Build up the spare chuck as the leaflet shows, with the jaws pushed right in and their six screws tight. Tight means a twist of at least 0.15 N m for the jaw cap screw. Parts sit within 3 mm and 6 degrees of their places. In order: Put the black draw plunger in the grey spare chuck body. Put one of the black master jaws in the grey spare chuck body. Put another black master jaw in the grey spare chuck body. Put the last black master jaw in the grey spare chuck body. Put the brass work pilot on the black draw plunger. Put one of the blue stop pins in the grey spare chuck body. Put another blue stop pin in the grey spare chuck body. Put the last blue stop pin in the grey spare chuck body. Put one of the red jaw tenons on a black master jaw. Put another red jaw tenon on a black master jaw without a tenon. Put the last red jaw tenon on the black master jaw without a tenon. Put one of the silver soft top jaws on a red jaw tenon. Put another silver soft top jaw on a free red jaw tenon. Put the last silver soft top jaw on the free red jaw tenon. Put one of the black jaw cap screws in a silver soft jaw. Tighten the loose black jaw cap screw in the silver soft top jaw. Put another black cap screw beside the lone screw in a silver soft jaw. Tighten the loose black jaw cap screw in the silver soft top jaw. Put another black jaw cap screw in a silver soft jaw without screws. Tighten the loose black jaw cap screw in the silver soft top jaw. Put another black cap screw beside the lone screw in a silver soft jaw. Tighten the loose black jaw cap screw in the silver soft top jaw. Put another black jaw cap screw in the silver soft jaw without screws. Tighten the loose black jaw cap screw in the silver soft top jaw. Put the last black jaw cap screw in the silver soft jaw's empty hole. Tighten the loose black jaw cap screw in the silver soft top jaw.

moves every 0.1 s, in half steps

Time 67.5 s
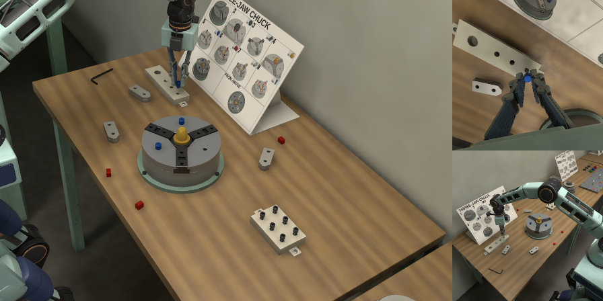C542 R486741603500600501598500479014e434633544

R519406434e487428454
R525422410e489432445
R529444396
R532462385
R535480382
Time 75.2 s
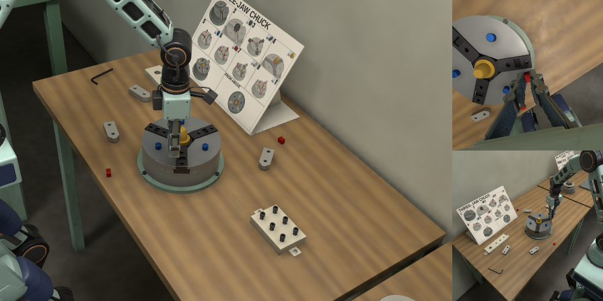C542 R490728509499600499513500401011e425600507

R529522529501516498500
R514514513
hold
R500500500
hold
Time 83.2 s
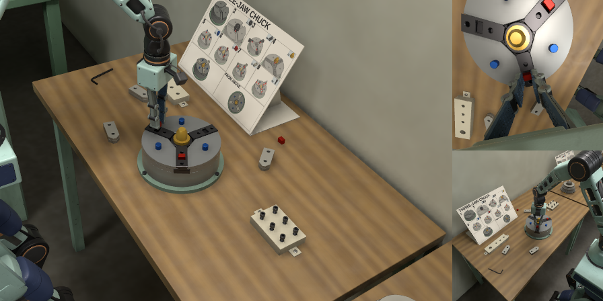C542 R476731540501600500455500411017e414601523

R499508498
R500508500
R500508500
R500508500
R500508500
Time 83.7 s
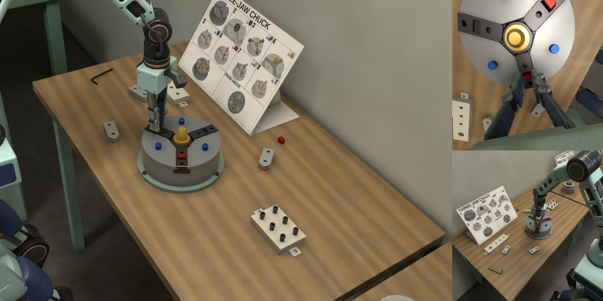C542 R476734540501600500455500411017e416602524

R500508500
R500508500
hold
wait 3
R500502500500500500515
R500502500500500500508
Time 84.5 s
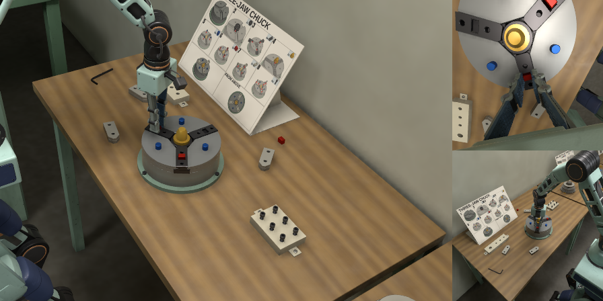C542 R476735540500600500455500411017e416602524

hold
hold
R502488499500496500500
R502466499500492500500
R517448508500484500500
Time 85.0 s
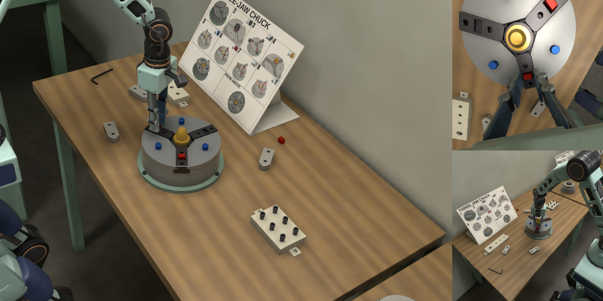C542 R476732540500600500458500409025e415601523

R544442525500470500500
R570460534501458502507
R582490539501456502500
R570516536500462500500
R544530525500474500500
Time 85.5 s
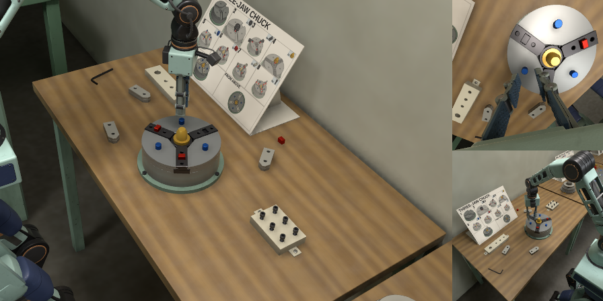C542 R493725548499600500490500400032e424607525

R520528511499486498500
R505514503501494498500
hold
hold
hold
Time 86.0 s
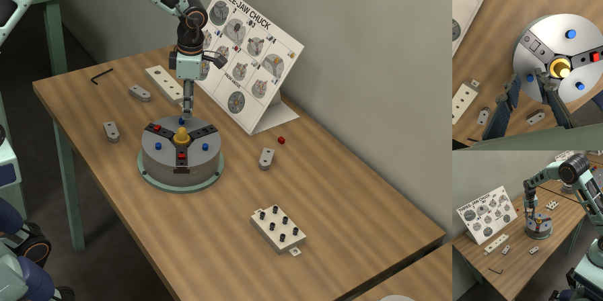C542 R495728549500600500497500400032e427609526

B502498500
B508493501
R502500499 B517485501
B525478501
B531473502
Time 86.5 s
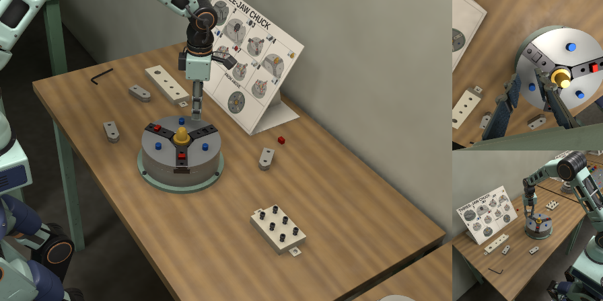C542 R504728548501600500497500400032e435609524

B535469502
B537467502
B535469502
B532472503
B527477502
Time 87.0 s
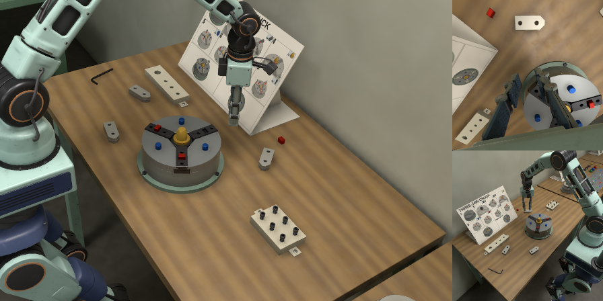C542 R528729546500600500498500400032e459609521

B520482501
B511490500
hold
hold
hold
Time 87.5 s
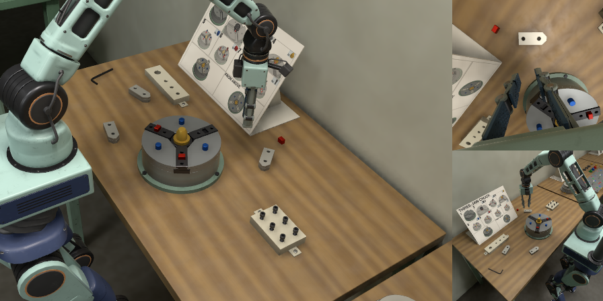C542 R535728545500600500498500400032e467609521

hold
hold
R515510508500492500500
R534522517500482500500
R551534525500472500500
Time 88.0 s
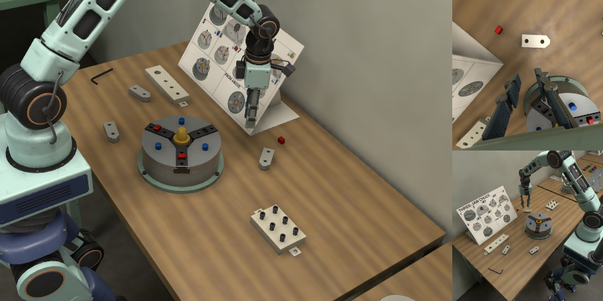C542 R539731547500600500504500400032e470612522

R566542533500460500500
R575548537500450500500
R580552540502446499500
R573550538502452499500
R561546531501460498500
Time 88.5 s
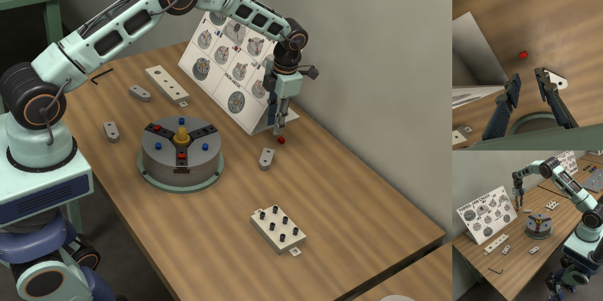C542 R558743557499600500546501411032e487634524

R544542523501472498500
R527532513501484498500
R512518507501492498500
hold
R500500500
